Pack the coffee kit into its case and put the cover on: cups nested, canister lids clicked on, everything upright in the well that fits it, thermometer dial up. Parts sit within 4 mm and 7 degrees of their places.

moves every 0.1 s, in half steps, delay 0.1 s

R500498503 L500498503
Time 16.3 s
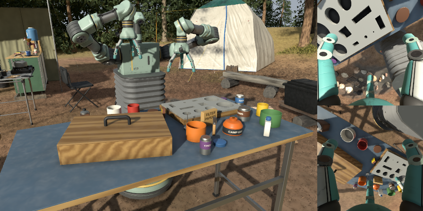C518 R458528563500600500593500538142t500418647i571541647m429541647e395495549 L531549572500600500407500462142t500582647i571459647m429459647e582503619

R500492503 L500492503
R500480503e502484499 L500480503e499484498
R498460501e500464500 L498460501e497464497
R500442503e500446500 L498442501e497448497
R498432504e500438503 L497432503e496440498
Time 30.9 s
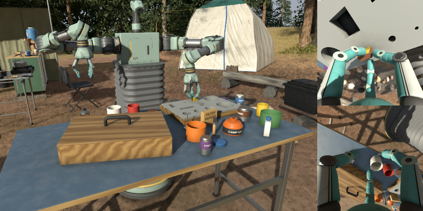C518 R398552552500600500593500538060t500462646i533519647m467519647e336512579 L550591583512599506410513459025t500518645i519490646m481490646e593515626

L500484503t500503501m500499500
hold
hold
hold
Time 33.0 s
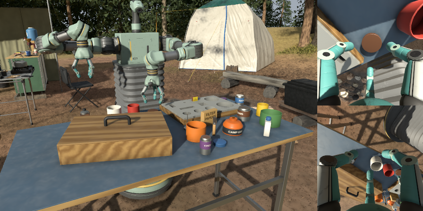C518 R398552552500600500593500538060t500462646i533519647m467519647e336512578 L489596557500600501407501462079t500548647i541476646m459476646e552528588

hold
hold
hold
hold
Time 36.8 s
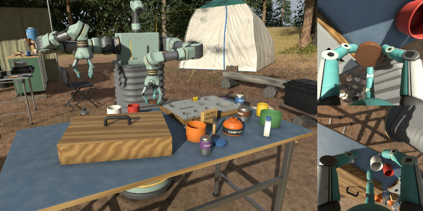C518 R398552552500600500593500538060t500462646i533519647m467519647e336511579 L490587559500600500407500462058t500536646i533481646m468481646e554521588

L589438545502482499500
L611470555502476499500
L619486558502474499500
L622494561500476500500
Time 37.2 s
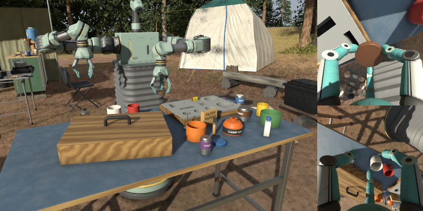C518 R398552552500600500593500538060t500462646i533519647m467519647e336511579 L507580567500600500413500451058t500536646i533481646m468481646e569516598

L622496561500476500500
L622496561500476500500
L622496561500476500500
L622496561502476499500
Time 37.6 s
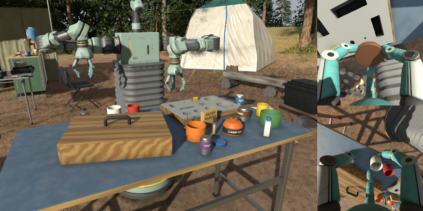C518 R398552552500600500593500538060t500462646i533519647m467519647e336511579 L527579577500600499420500439058t500536646i533481646m468481646e586516615

L622498561502476499500
L620498560502476499500
L620498560500478500500
L620496560500478500500
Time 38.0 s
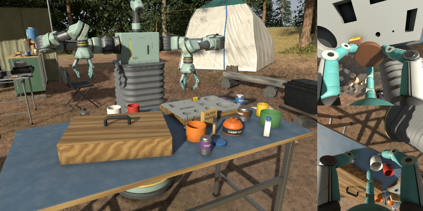C518 R398552552500600500593500538060t500462646i533519647m467519647e336511579 L545579585500600500428500430058t500536646i533481646m468481646e595515630

L622496561500476500500
L622496561500476500500
L622496561500476500500
L620498560502478499500
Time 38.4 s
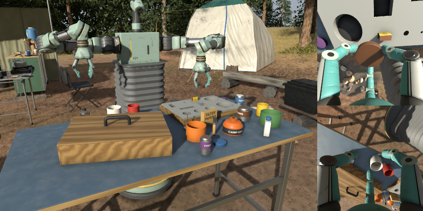C518 R398552552500600500593500538060t500462646i533519647m467519647e336511579 L568579597500600500440499420058t500536646i533481646m468481646e603515658

L620498560502476499500
L618498560502476499500
L615496560500476500500
L601496553500480500500
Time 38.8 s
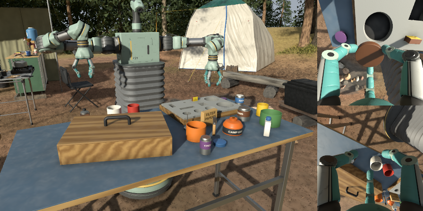C518 R398552552500600500593500538060t500462646i533519647m467519647e336511579 L588579606499600500452500412058t500536646i533481646m468481646e604516675

L582496543499484498500
L551496525
hold
hold
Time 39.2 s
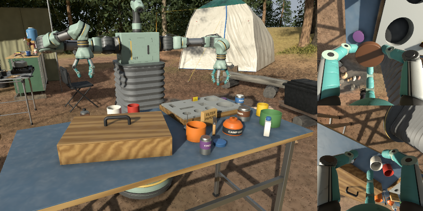C518 R398552552500600500593500538060t500462646i533519647m467519647e336511579 L599579612500600500458499409058t500536646i533481646m468481646e603516682

L498498501502500499500
hold
hold
hold
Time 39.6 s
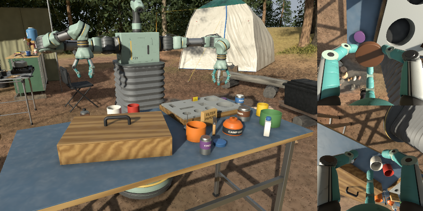C518 R398552552500600500593500538060t500462646i533519647m467519647e336511579 L600579612500600500458500409058t500536646i533481646m468481646e603516682

B501501494
B502503484
B503506470
B504508459
B506510448
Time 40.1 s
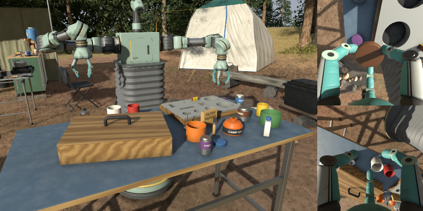C518 R394552556500600500595500532060t500462646i533519647m467519647e333511587 L598579604500600500453500412058t500536646i533481646m468481646e607516671

B507511438
B508513430
B509514424
B510515419
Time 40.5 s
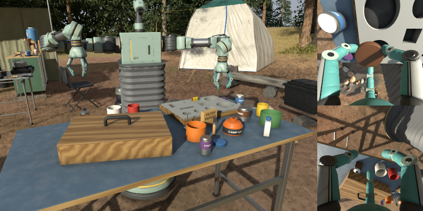C518 R382552568500600500599500515060t500462646i533519647m467519647e327511611 L592579579500600500438500421058t500536646i533481646m468481646e612516642

B510515416
B510516416
B509515418
B509515421
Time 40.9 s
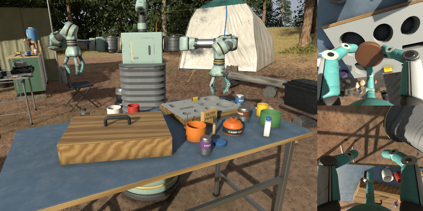C518 R371552586500600500600500492060t500462646i533519647m467519647e327511642 L577579548500600500422500438058t500536646i533481646m468481646e612516605

B508513426
B508512434
B507511443
B506509453
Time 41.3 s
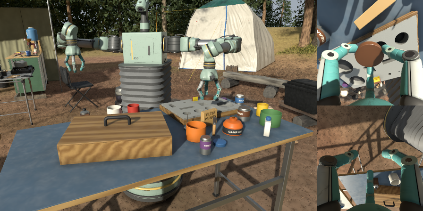C518 R364552604500600500596500472060t500462646i533519647m467519647e332511666 L559579526500600500411500455058t500536646i533481646m468481646e604516576

B504507464
B502504477
B501502489
hold
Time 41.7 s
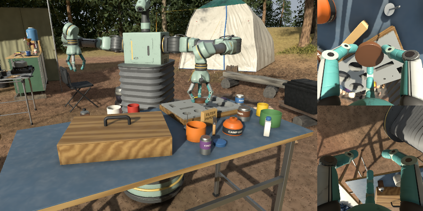C518 R362552612500600500593500463060t500462646i533519647m467519647e335511675 L549579517500600500407500463058t500536646i533481646m468481646e600516565

hold
hold
hold
hold
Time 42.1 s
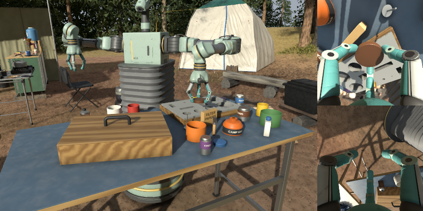C518 R362552612500600500593500463060t500462646i533519647m467519647e335511675 L549579517500600500407500463058t500536646i533481646m468481646e600516565

hold
hold
L529496506
L559496510
L595496516
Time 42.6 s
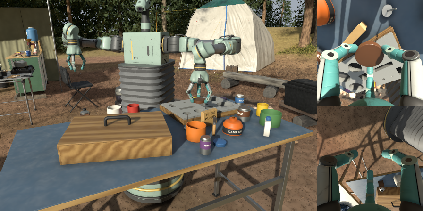C518 R362552612500600500593500463060t500462646i533519647m467519647e335511675 L549579517500600500407500463058t500536646i533481646m468481646e600516565

L614496518500500503500
L625496519
L628496519501498502500i476513492m524516490
L628496519
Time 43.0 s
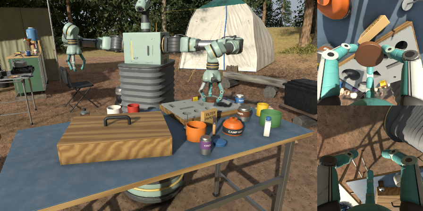C518 R362552613500600500593500463060t500462646i533519647m467519647e335511675 L570578520499600500407499463058t500536646i533481646m468481646e609518580

L628496519
L627496522501500502500
L627498522
L623504520e511506543
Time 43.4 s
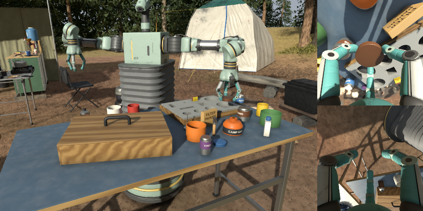C518 R362552612500600500593500463060t500462646i533519647m467519647e335511675 L591578523498600501407499463058t500536646i533481646m467482646e613518591

L614514518e508506530
L586530513500500500500e504508520
L556540510e501508507
L526534506e500506500
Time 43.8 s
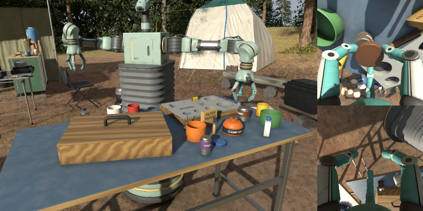C518 R362552612500600500593500463060t500462646i533519647m467519647e335511674 L608581525497600501407498463058t500536646i532481646m467482646e614519595

Li478514492m525514490
hold
hold
hold
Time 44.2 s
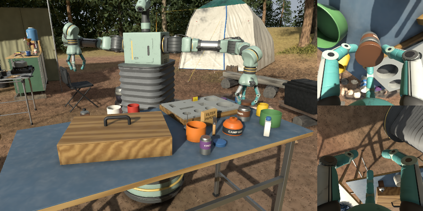C518 R362552612500600500593500463060t500462646i533519647m467519647e335511674 L611585526497600502407498463058t500536646i533481646m468481646e614520595

hold
L497498503
hold
L497496503
hold
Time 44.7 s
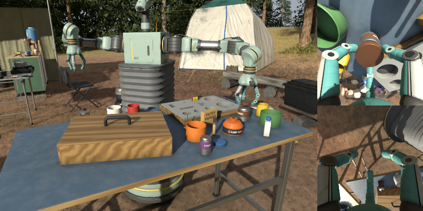C518 R362552612500600500593500463060t500462646i533519647m467519647e335511674 L611585526498600501407498463058t500536646i533481646m468481646e614520595

hold
hold
L498512501499498498500
L497524503
L497532503499500498500
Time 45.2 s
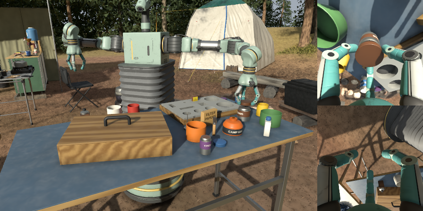C518 R362552612500600500593500463060t500462646i533519647m467519647e335511674 L611587526498600501408499462058t500536646i533481646m468481646e614520595

L500528503
L500524503
L501522502
L498522501
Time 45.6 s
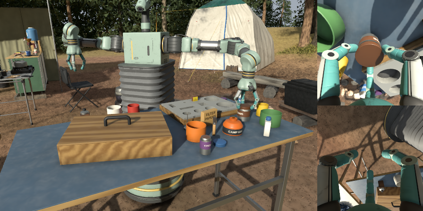C518 R362552612500600500593500463060t500462646i533519647m467519647e335511674 L611592526499600501407499463058t500536646i533481646m468481646e614520595

L498522501
L500518503
hold
L501516502500500500500i476514491m524514491
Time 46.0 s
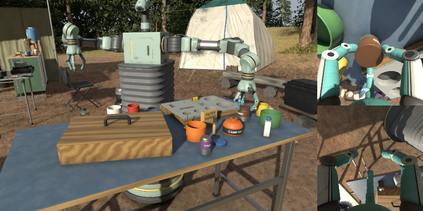C518 R362552613500600500593500463060t500462646i533519647m467519647e335511674 L611593526499600500407499462058t500535646i533481646m468481646e614520594

L501512502
L501502502
L501488502
L501472502
L501454502
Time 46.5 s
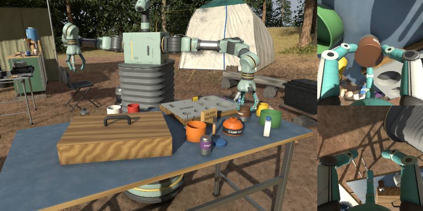C518 R362552612500600500593500463060t500462646i533519647m467519647e335511674 L611593526499600501407499462058t500535646i533481646m468481646e614520594

L500440503
L498438504
L498454504
L498474504
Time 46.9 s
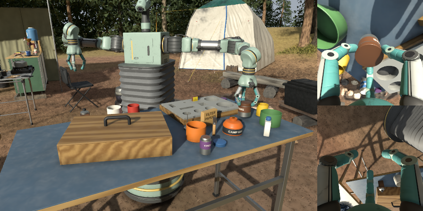C518 R362552612500600500593500463060t500462646i533519647m467519647e335511675 L611584526499600500407499462058t500535646i533481646m468481646e615519596

hold
hold
hold
hold
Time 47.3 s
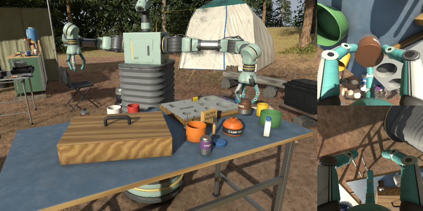C518 R362552612500600500593500463060t500462646i533519647m467519647e335511674 L611583526499600500407499462058t500535646i533481646m468481646e615518596

L497464503
L492434507e499498498
L469412519501500502500e502498509
L442414534501500504500
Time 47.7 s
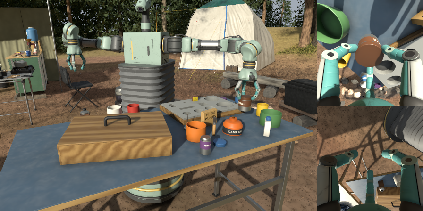C518 R362552612500600500593500463060t500462646i533519647m467519647e335511674 L610575527498600500407499462058t500535646i533481646m468481646e615518597

L411438550502500506500
L395464562502500509500
L383486569504500510500e504510526
L381496571504500510500e504518523
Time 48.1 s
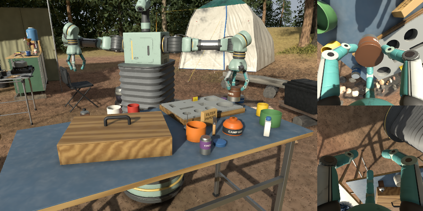C518 R362552612500600500593500463060t500462646i533519647m467519647e335511674 L593567535495600501407495462058t500535646i533481646m468481646e616518602

L384512568504500510500
L396530560504500510500
L423550545502500509500
L453558528
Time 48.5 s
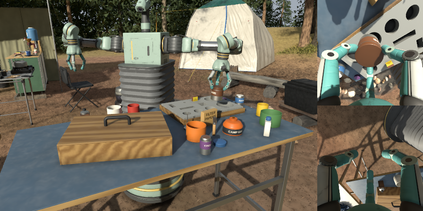C518 R362552612500600500593500463060t500462646i533519647m467519647e335511674 L577570545490599503408492462058t500535646i533481646m468481646e616521604

L479544513i476513491m523515491
L494522505
hold
L500498503
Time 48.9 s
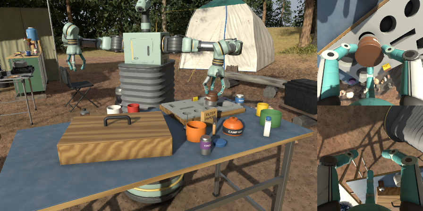C518 R362552612500600500593500463060t500462646i533519647m467519647e335511674 L573578547488599503408490462058t500535646i533481646m468481646e616522605

hold
L500498503
L500512503
L500524503500500503500e498514501
L500530503e500512503
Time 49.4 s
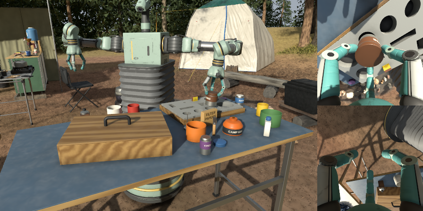C518 R362552612500600500593500463060t500462646i533519647m467519647e335511674 L573580547488599503408490462058t500535646i533481646m468481646e616523605

L501526502
L504516502
L506506500
L506498500
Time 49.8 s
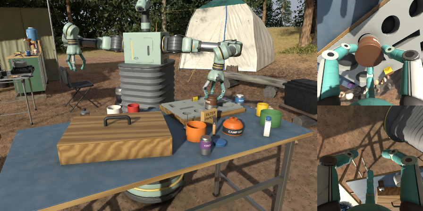C518 R362552612500600500593500463060t500462646i533519647m467519647e335511674 L573584547487599503408489462058t500535646i533481646m468481646e616524606

L506498500499500498500
L500502503499500496500
L495506504498500491500
L490512504498500489500
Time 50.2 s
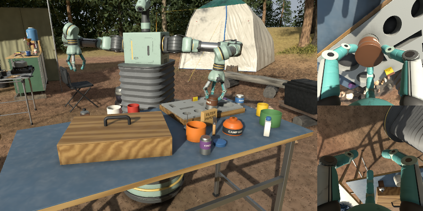C518 R362552612500600500593500463060t500462646i533519647m467519647e335511674 L573584547489599503408491462058t500535646i533481646m468481646e616524606

L487514503498500486500
L489518502498500489500
L493520504499500493500i477515492m524514491
L495520504
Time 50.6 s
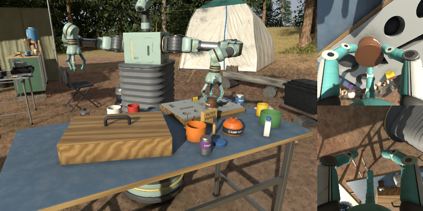C518 R362552612500600500593500463060t500462646i533519647m467519647e335511674 L572588547496600502408497462058t500535646i533481646m468481646e616523603

L498518504
L500510503499500498500
hold
Li475514491
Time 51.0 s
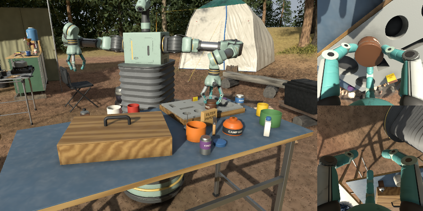C518 R362552612500600500593500463060t500462646i533519647m467519647e335511674 L572591547497600502407498462058t500535646i534482646m468481646e616523602

hold
hold
Lt500490498i487507497m512508497
Lt500501500i500501500m501500500
L498492501t500501500i501499500m499499500
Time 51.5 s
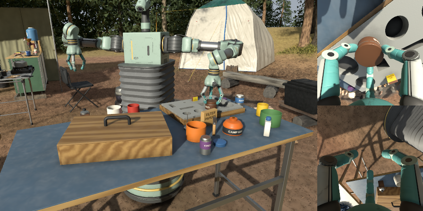C518 R362552612500600500593500463060t500462646i533519647m467519647e335511674 L572591547497600501407498462059t500536647i534481646m467481646e616523602

L498488501t500502500i502499500m498499500
L498472501t500503500i503498500m497498500
L500456503t500507500i505497500m495497500
L500460503i505497500m495498500
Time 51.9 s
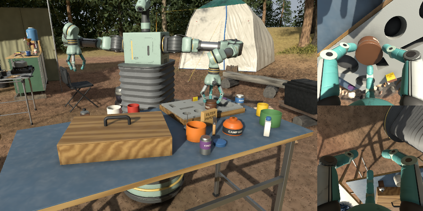C518 R362552612500600500593500463060t500462646i533519647m467519647e335511674 L571587547497600501407498462067t500540647i538479646m464479646e616522602

Lt500505500i502498500
hold
L501498502
Le500508500
hold
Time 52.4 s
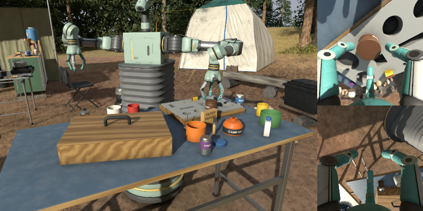C518 R362552612500600500593500463060t500462646i533519647m467519647e335511674 L571584547497600501407498462075t500545646i540477646m461477646e616522602

hold
hold
L516478500500494500500
L536460498500490500500t500496500i495503500m505503500
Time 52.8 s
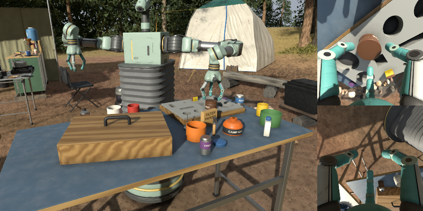C518 R362552612500600500593500463060t500462646i533519647m467519647e335511674 L572584547497600501407498462075t500545646i540477646m461477646e616523603

L571458494500484500500t500499500i498501500m501501500
L601470492500484497500t500496500i495503500m505503500
L623486489500484497500t500501500i501500500m499499500e504500539
L630494488500484497500
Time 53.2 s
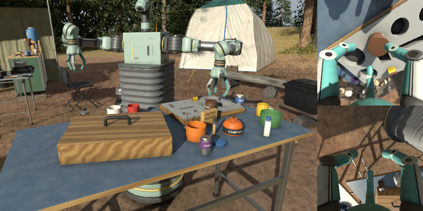C518 R362552612500600500593500463060t500462646i533519647m467519647e335511674 L581579546497600501411498455070t500543647i537479647m463479646e617522607

L631498487499482498500i502499500
L631498490500482497500
L630498488500482497500e501492507
L630496488499484496500e500492497
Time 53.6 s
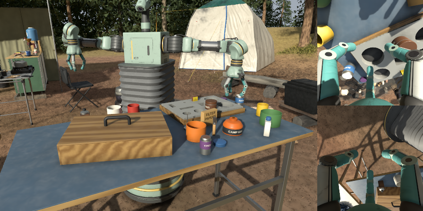C518 R362552612500600500593500463060t500462646i533519647m467519647e335511674 L606578544498600501416499446071t500544647i538479647m462478646e617521613

L631498487497484497500e500494487
L631498487497484497500e499492477
L626512489500482497500e495500467
L613526490500484497500
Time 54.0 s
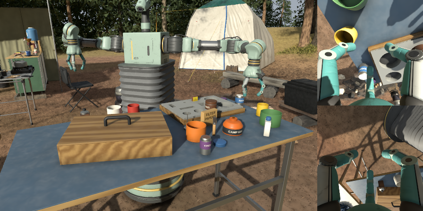C518 R362552612500600500593500463060t500462646i533519647m467519647e335512674 L628579541498600500422499438071t500544647i538478647m462478646e617520609

L581544493500488497500
L550552497
L521540500
hold
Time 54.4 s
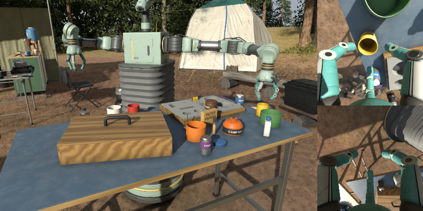C518 R362552612500600500593500463060t500462646i533519647m467519647e335511674 L642585540499600501426500433071t500544647i538478647m462478646e616521605

hold
L498498504499500498500
hold
hold
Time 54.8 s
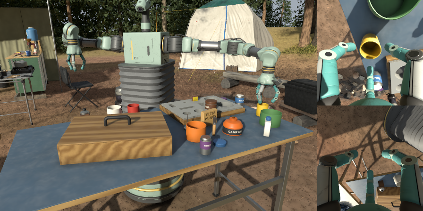C518 R362552612500600500593500463060t500462646i533519647m467519647e335511674 L643588540499600501426500433071t500544647i538478647m462478646e616522605

L498510501
L498524501
L498534501499500498500
L498532501
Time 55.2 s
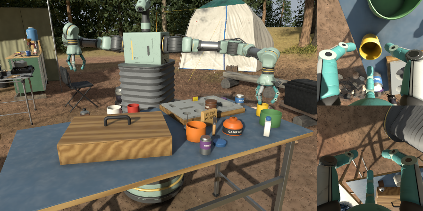C518 R362552612500600500593500463060t500462646i533519647m467519647e335511674 L642591540500600501426500433071t500544646i538478647m462478646e616522604

L497520503
hold
hold
hold
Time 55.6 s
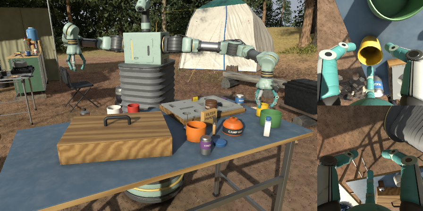C518 R362552612500600500593500463060t500462646i533519647m467519647e335511674 L642594540500600500426500433071t500544647i538478647m462478646e616523604

Lt500496500i496502500m503502500
Lt500495500m504503500
Lt500495500i496502500
Lt500495500i496502500m504502500
Lt500495500i496502500m504502500
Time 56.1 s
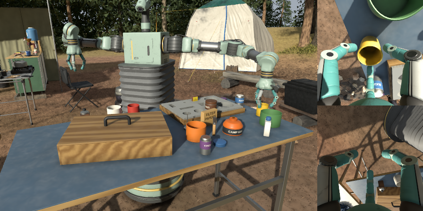C518 R362552612500600500593500463060t500462646i533519647m467519647e335511674 L642594540500600500426500433063t500539647i534480647m466480646e616523605

Lt500495500i496502500m504502500
Lt500495500i496502500m504502500
Lt500498500i496502500m504502500
Lt500497499i496503499m504503499
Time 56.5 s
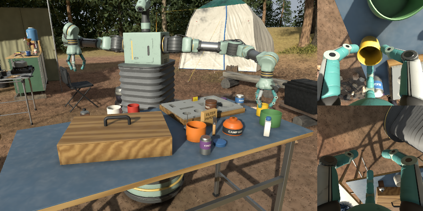C518 R362552612500600500593500463060t500462646i533519647m467519647e335511674 L642594540500600500426500433053t500534646i530483646m470483646e616523605

Lt500491497i488507496m511507496
Lt500485495i481511493m518511493
Lt500484495i480511493m519511493
Li481511493
Lm519511493
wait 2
L498492501
L498480501
L500466503
L500458503e501496502
